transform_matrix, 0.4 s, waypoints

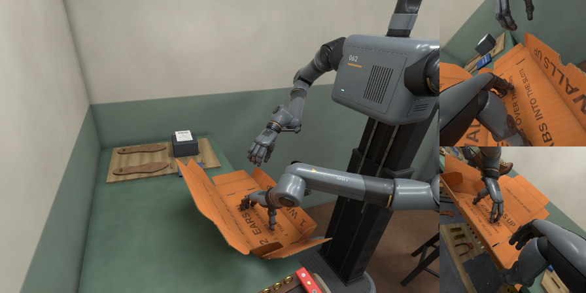R 380 -160 951, 22 11 -97, 87 44 24, 51, tips 17 13 123, 27 81 125, 6 81 124, -16 81 121. L 493 53 876, 3 -3 -100, -21 98 -4, 96, tips 17 13 121, 29 -106 124, 6 -107 124, -18 -107 122. Base. Camera 847 588 1495, -30 -82 -48, -94 34 2
right matrix: -0.449 0.867 0.217 0.380 0.893 0.436 0.107 -0.160 -0.002 0.242 -0.970 0.951; gripper: 0.051; thumb: 0.017 0.013 0.123; index: 0.027 0.081 0.125; middle: 0.006 0.081 0.124; ring: -0.016 0.081 0.121
left matrix: -0.976 -0.214 0.026 0.493 -0.215 0.976 -0.031 0.053 -0.019 -0.036 -0.999 0.876; gripper: 0.096; thumb: 0.017 0.013 0.121; index: 0.029 -0.106 0.124; middle: 0.006 -0.107 0.124; ring: -0.018 -0.107 0.122
base: 0.000 0.000 0.000

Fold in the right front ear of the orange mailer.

right matrix: -0.317 0.919 0.235 0.399 0.948 0.308 0.076 -0.165 -0.003 0.247 -0.969 0.910; gripper: 0.052; index: 0.027 0.081 0.124; ring: -0.016 0.082 0.121
left matrix: -0.976 -0.217 0.003 0.491 -0.217 0.976 -0.003 0.056 -0.002 -0.004 -1.000 0.863; gripper: 0.088; thumb: 0.019 0.007 0.123; middle: 0.006 -0.108 0.126; ring: -0.018 -0.106 0.121
base: 0.000 0.000 0.001
